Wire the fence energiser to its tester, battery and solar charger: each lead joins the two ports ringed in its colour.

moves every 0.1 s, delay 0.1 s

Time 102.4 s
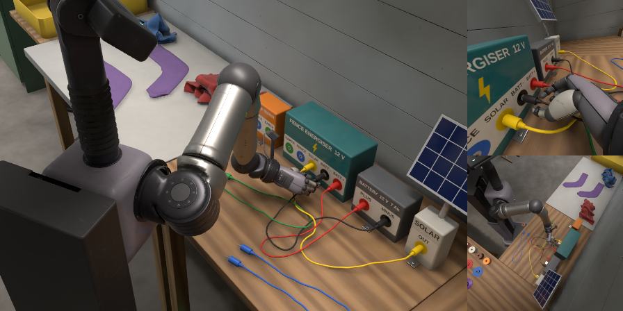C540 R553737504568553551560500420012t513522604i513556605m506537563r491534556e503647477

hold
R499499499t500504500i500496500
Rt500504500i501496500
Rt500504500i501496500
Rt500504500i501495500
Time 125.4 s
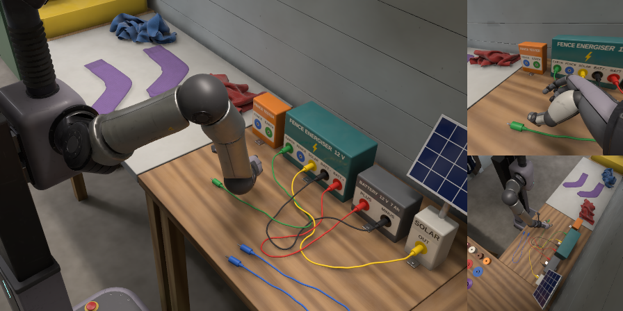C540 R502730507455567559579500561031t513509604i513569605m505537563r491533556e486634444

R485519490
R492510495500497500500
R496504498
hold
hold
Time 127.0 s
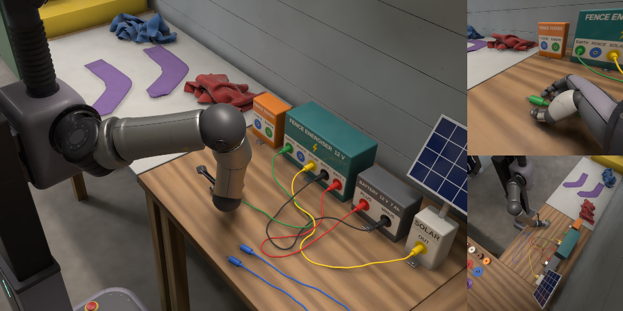C540 R490747511449567554573500568017t513518604i513558605m506537563r491533556e494650445

Rt499503500i500495500
R499500500t499503500i500495500
Rt499503500i500495500
Rt500504500i501495500
Ri501494500
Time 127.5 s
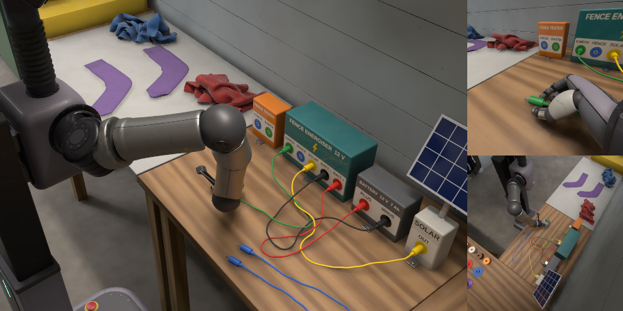C540 R490747511449567555573500568010t513522604i513552606m506537563r491533556e495651445

Rt499504500i500494500
Rt499501500i500498499
Rt500511498i502488496m500500499r500500498
Rt502520494i504480491m500500497
Rt502526490i505475488r500500497
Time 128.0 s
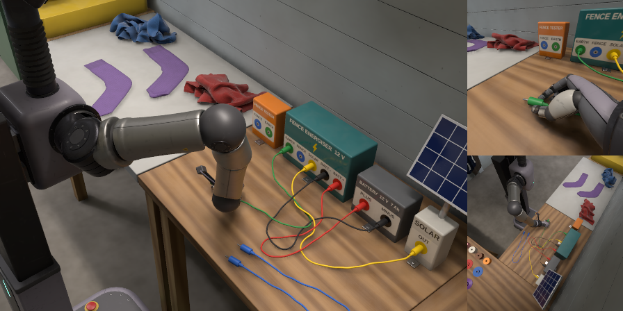C540 R490747511449567554573500568006t513524605i514547606m506537562r491534555e495651445

Rm500500497
R500499501t501518494i503483493m500500497r500500498
R500491503500503500500t500512497i502489496r500500498
R502481506500508500500m500500497r500500498
R504466511500515499500i501487495r500500498
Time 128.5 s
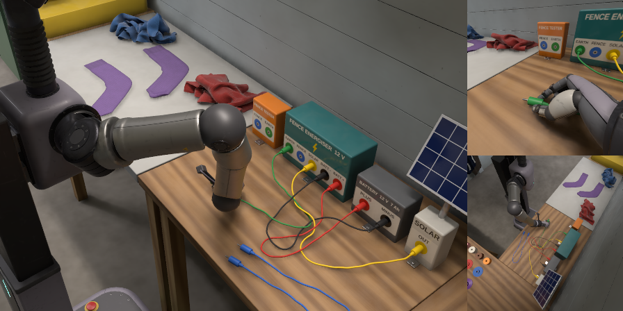C540 R491746512450567555574500567006t513524605i514548606m506537557r491534551e495650445

R505456515500522500500m500500498r500500498
R507458518500528500500i502488495m500500498r500501498
R508468519500532500500
R509482519500534500500i502488496m500500498r500501498
R509492519500536500500
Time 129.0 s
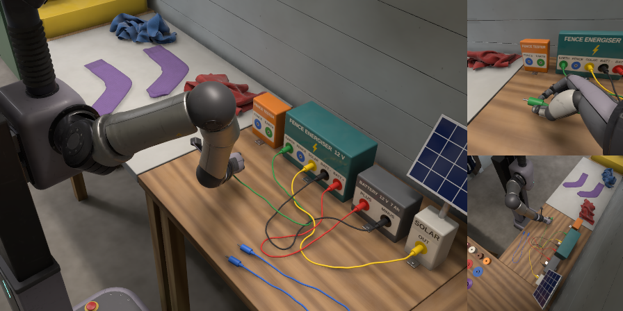C540 R494732518470566569591500540006t513524605i514547605m506537554r491534549e490639446

R509498519500536500500t502514496i502487495r500501499
R509499520499536500500
R509499520499536500500r500501499
R508499521499536500500
R508499521500536500500t502512497i502488496
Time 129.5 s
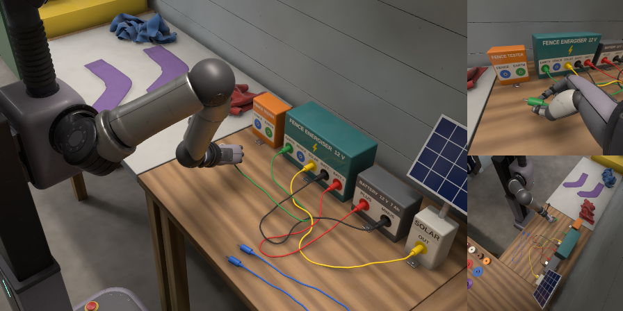C540 R499730527504566575600500494006t513524605i513547606m506537553r491536547e489637464

R508499522500536500500t503515495i503486494
R507499522500536500500t502512496i502488495
R507499523500535500500t501513496i502487495
R507499523500535500500
R508499524500535500500
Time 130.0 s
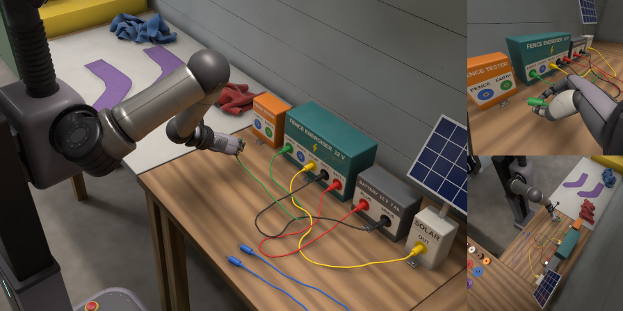C540 R504730535538566565586500449006t512525604i514548606m506537553r491536546e487641481

R508499524500536500500
R510502525500535500500
R515510526500531501500
R521519527500525501500
R524519524500516500500
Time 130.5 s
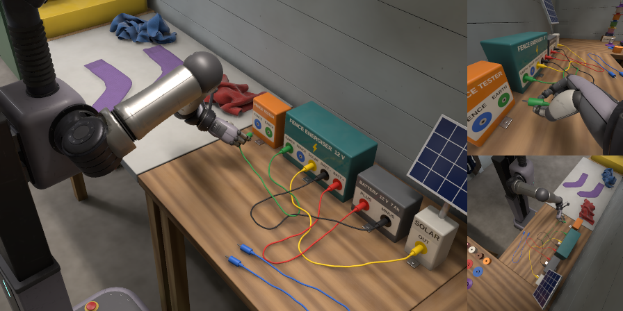C540 R509731543562566543558500418005t511525604i514548606m506537553r491536546e483650495

R523515520500509500500
R516507513t503515496i502484494
Rt502512497i501486495
hold
Rt503512497
